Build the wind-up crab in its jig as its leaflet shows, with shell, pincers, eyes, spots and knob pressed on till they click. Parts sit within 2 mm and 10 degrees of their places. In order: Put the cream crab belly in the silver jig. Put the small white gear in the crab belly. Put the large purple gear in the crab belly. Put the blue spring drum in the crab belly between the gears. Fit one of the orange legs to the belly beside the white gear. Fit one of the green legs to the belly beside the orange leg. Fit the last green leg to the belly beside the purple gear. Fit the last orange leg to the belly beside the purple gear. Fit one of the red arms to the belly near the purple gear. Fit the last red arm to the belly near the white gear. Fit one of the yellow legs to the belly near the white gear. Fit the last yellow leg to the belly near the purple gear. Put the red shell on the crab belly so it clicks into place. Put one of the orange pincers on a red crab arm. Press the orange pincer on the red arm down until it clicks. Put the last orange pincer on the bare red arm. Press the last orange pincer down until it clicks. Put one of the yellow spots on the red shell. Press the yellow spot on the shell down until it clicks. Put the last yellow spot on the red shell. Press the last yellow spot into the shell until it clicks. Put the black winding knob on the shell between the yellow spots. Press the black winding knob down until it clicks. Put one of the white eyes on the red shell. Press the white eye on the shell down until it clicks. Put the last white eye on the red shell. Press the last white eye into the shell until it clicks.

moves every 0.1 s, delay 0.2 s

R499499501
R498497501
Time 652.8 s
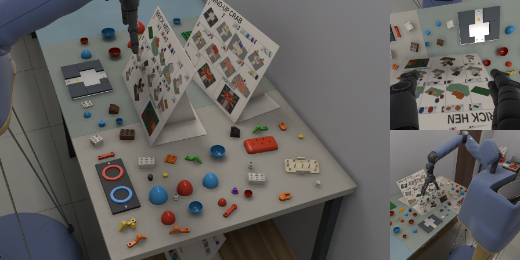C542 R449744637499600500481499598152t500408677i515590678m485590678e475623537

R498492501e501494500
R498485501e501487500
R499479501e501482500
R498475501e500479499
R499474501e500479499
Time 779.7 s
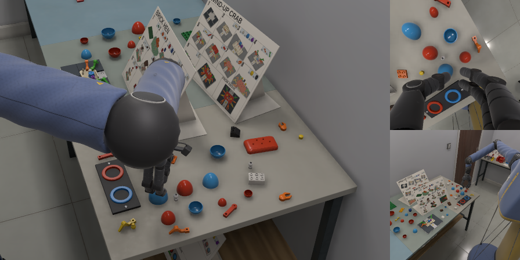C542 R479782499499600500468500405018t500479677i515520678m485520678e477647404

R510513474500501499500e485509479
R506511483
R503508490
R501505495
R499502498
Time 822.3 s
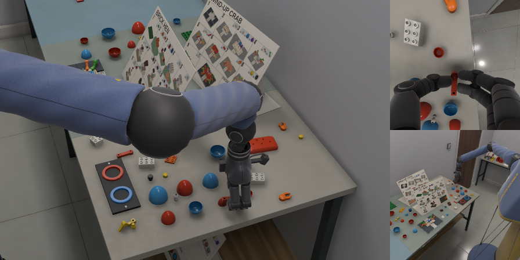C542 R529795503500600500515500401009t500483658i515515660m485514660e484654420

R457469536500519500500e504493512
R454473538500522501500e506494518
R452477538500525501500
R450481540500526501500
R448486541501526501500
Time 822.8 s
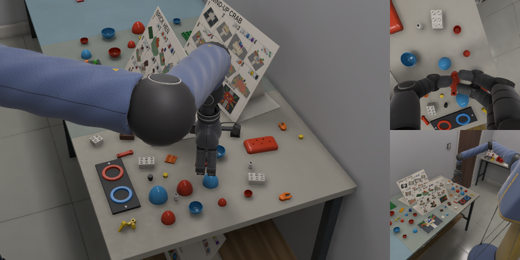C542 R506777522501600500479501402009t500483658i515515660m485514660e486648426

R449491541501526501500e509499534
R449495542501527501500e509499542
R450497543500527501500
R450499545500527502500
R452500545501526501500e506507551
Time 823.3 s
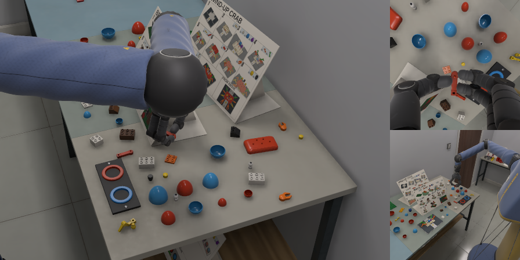C542 R481772543501600501438502422009t500483658i515515660m485514660e490648442

R452500546501526501500e504507557
R454500547500526501500
R456500549500527501500
R458499550501526501500e494507560
R459500551501526501500e490507562
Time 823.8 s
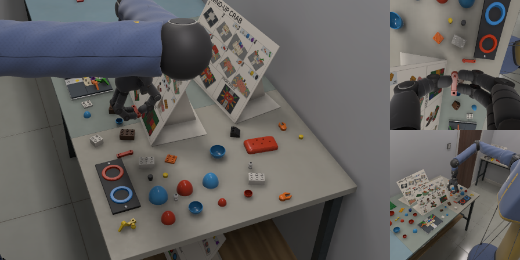C542 R452773572500600501405500468009t500483658i515515660m485514660e492653482

R459501551500526500500e487511562
R459503551500526500500e484513560
R459505552500526500500e480513561
R460506552500526500500e476512561
R461511550500526500500e473502560
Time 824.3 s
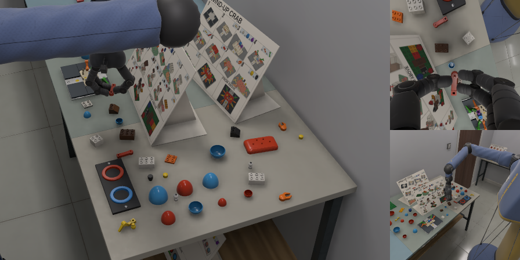C542 R432774597500600500401500513009t500483658i515515660m485514660e486656510

R463513548501524499500e471498557
R464517547501522499500e469498554
R466520545501519500500e468505549
R469521541501515500500
R473524535501511500500
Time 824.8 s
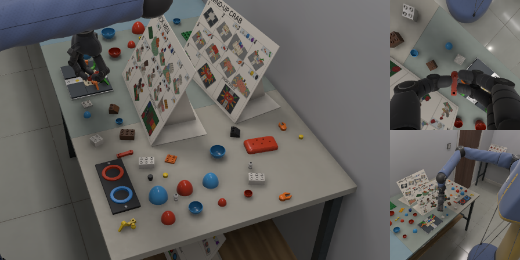C542 R409783628500600499420501561009t500483658i515515660m485514660e466658551

R479524527502506500500
R484522519502503500500
R491517512
R494512506
R497507502
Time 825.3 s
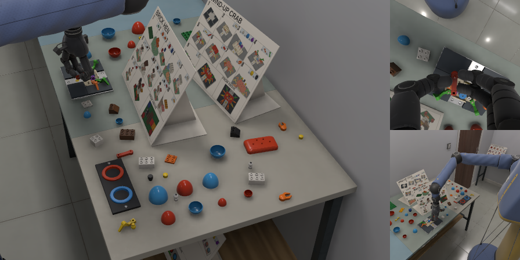C542 R398795644499600499431500572009t500483658i515515660m485514660e456668562

R498503501
hold
R499500500500501499500
hold
R498499500500500500500
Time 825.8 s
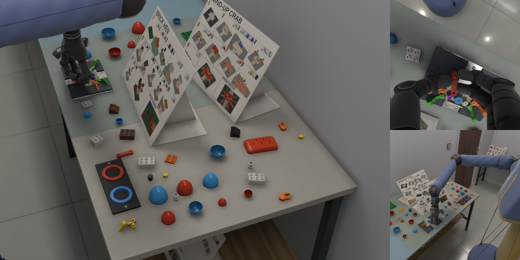C542 R397799646500600500431500572009t500483658i515515660m485514660e453671564

hold
hold
Rt500502500i500497498
hold
hold
hold
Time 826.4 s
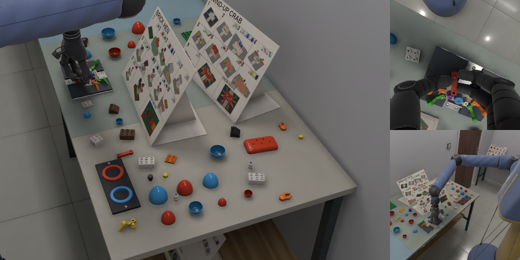C542 R397799646500600500431500572009t500483658i515515660m485514660e453671564

hold
R499499500
hold
R499499499
hold
R499499500
Rt500503498i500497499
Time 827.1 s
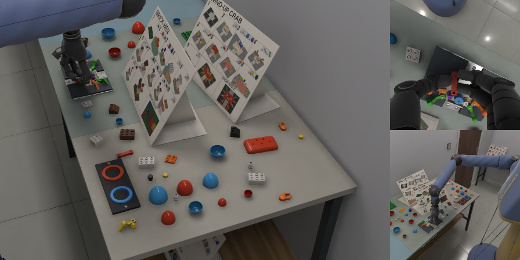C542 R397799646500600500431500572009t500483659i515514659m485514660e453671564

R498500500
R498502500500500499500
R498504500e496501504
R497506500500499499500
R498505500
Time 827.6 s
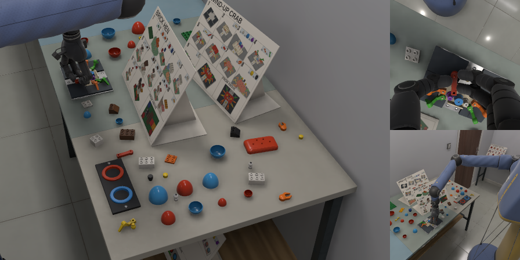C542 R397800646501600500431500572008t500483659i515514660m485514660e453671564

R499505499
R500504500
R499503500
hold
hold
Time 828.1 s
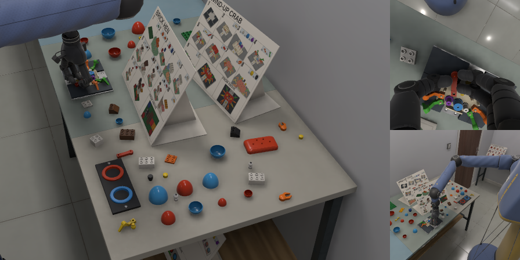C542 R396803646501600500430501572008t500483659i515514660m485514660e452673565

hold
R499500500501501500500
R499500500501502500500
hold
hold
Rt500501500i500499500m500499500
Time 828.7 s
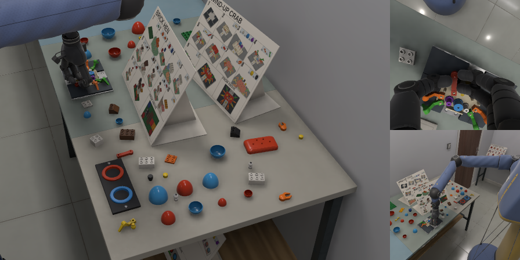C542 R396803646501600501431500573008t500483658i515514659m485514660e452673565

Rt500500501i500499500m500499500
Rt500498500i500502500m500502500
Rt500497500i500503500m500503500
Rt500496500i500505500m500504500
Rt500497500
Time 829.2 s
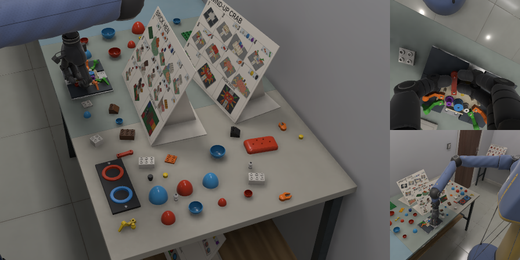C542 R396803646501600501432500573010t500482659i515514659m485515660e452673565

Rt500497500i500502500
hold
R499497500t500499500
R499495500t500501500m500501500
R499493500t500501500i500501500
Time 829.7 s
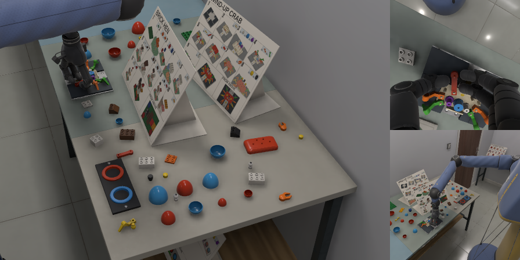C542 R396804646501600501432500573018t500478659i515519660m485519660e452673565

R498490500
R498490500
R499493500
R499495500
R498497500
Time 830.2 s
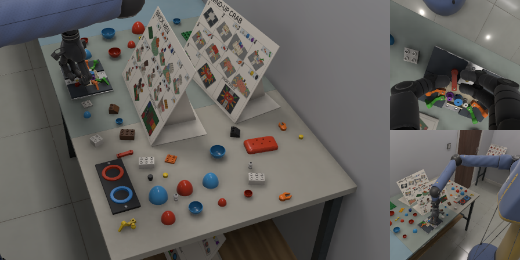C542 R396800646501600501432500573018t500479659i515520660m485519660e453671565

hold
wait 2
R499498500t500499500m500501500
R499495500
R500490498
R501485496i500501500
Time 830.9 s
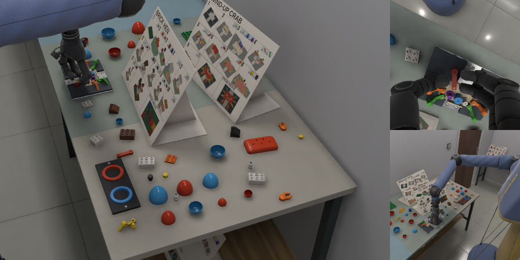C542 R396799646501600501432500573019t500478659i515520660m485520660e453671565

R505479490499501499500
R510475482499503499500e514484487
R517475472500504500500e523472477
R523477462500505500500e526466472
R528481454499507501500e530476462
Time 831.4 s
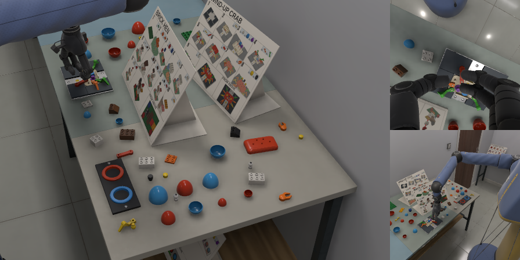C542 R400789640502600501434501575020t500478658i515521660m485520660e458665561

R529487449499508501500e533489453
R531493445499508501500e533495447
R531497444499508501500e531500444
R531497445500509500500
R529502443499509500500
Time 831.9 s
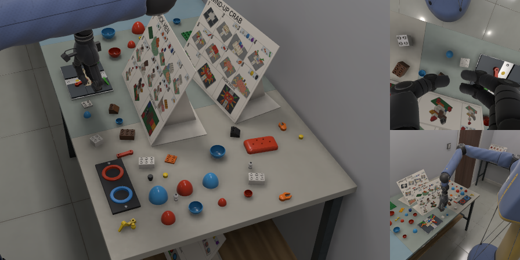C542 R416781612501600501445500583020t500478659i515521660m485520660e475653537

R531502444499509500500e522498440
R531506444499508500500e518501440
R530509448499508500500e515506440
R529513450499508500500e512508441
R526517456499506500500e508508449
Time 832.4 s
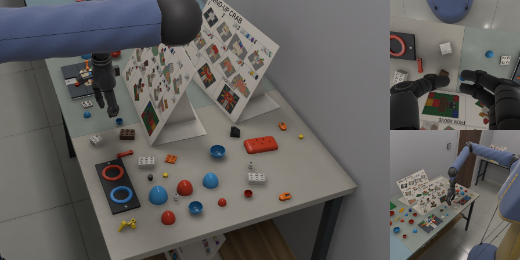C542 R434783581501600501459500591020t500478659i515521660m485520660e488653503

R522521463499505500500e505517454
R516521473500504500500e502520463
R511520482500502500500
R506516490
R502512494
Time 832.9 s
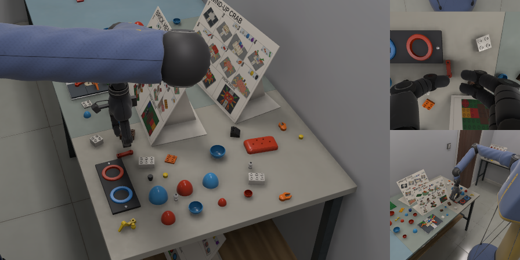C542 R447795560500600500469500595020t500478659i515521660m485520660e492661475

R500506497
R499502499
hold
R499499500500501500500
hold
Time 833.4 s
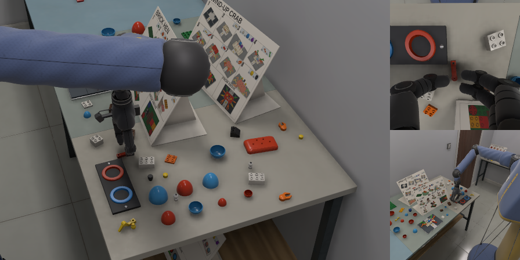C542 R448800558500600500469500595020t500478659i515521660m485520660e492663473

hold
R498500500
R498503500
R498506500500501500500
R499508500500502500500
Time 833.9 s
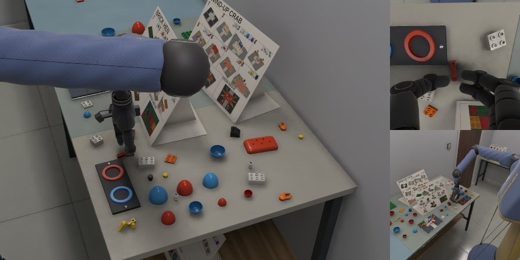C542 R448800558500600500470500595020t500478659i515521660m485520660e492664473

R499509500
R498508500500501499500
R498507500
R499506500
R499504500
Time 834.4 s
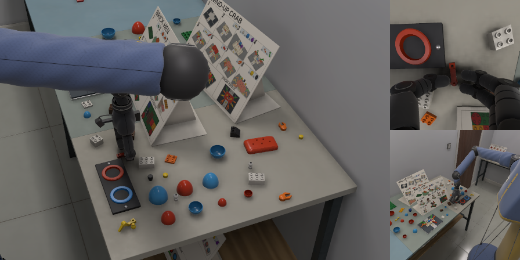C542 R448806558500600500472500596020t500478659i515521660m485520660e492667475

R499502500
hold
Ri500500501
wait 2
R499500499t500505500i500496500m500496500
R499499499
R499499499500500500500i500496500m500495500
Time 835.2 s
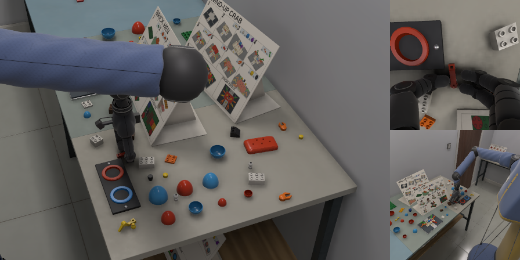C542 R448807558500600500472500596020t500478658i515520660m485520660e491668475

Rt500503500i500496500m500496500
Rt500503500i500496500m500496500
Rt500498500i500496500m500501500
Rt500500499i500500499m500499500
Rt500502498i500500499m500498499
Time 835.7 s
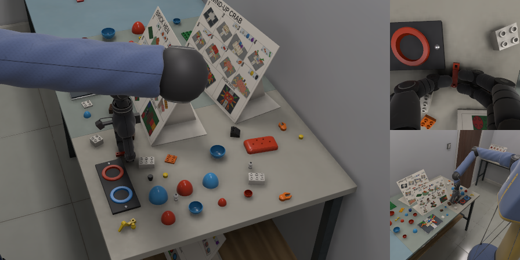C542 R448807558500600500472500596009t500483659i515515660m485515660e492668474

hold
Rt500503499i500499500
hold
hold
Rm500497499
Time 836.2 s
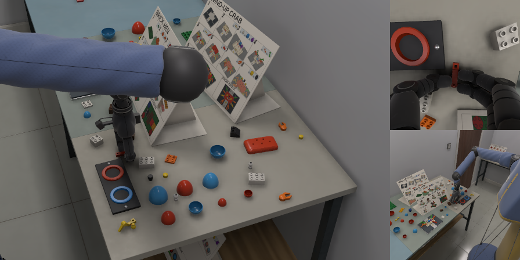C542 R448807558500600500472500596009t500483658i515515659m485515660e492668474

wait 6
R499498500
R499496500
R498494500e501494499
R498493500e501494499
R499491500
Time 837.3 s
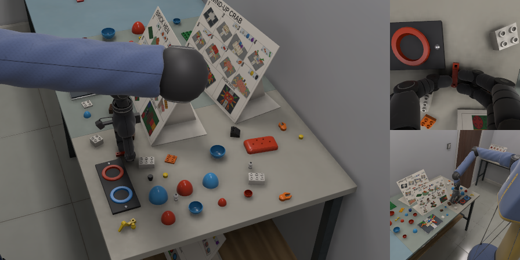C542 R448807558500600500472500596009t500483658i515515660m485514660e492668474

R498488501
R497484503500498500500
R495479507500495500500
R492473512499491500500
R487470520499485500500
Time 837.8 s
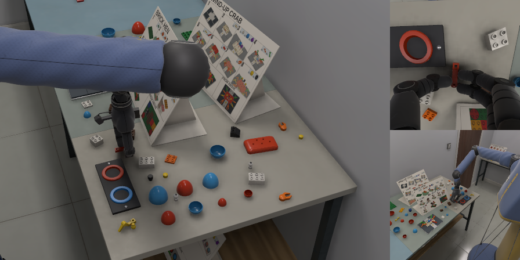C542 R448801558500600500471500596009t500483658i515515660m485514660e492664474

R484469528500479500500e499480528
R481472533499473500500
R479475537499469500500
R477479539500466500500
R477484539500466500500e492488542
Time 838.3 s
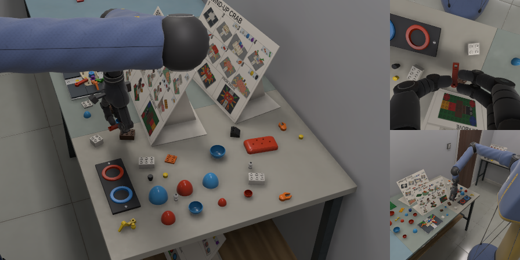C542 R441786571500600500441500580009t500483658i515515660m485514660e491655488

R477488541501466500500
R476492541501466500500
R475495541501466500500e485493544
R476496542501466500500
R476497542501466499500i500498499
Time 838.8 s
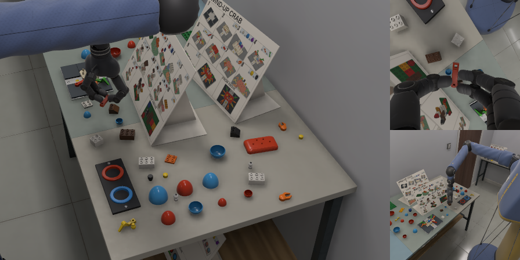C542 R429779593500600501404499527009t500483658i515515660m485514660e486649512

R475499541501465499500
R475499542501465500500e478495541
R475500541501466500500e475493542
R474501541500466499500
R475502542501465499500
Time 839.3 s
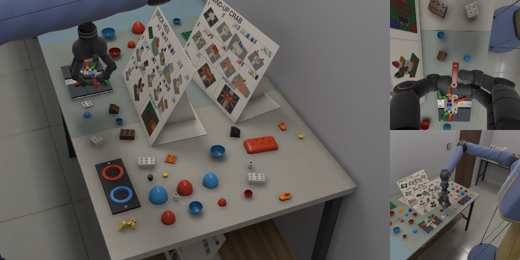C542 R416778617499600502408500461009t500483658i515514659m485514660e474645538

R475507540500465499500
R475507539500466499500e468498539
R474511539501467500500e466500538
R475515538501469500500
R477519535501473500500
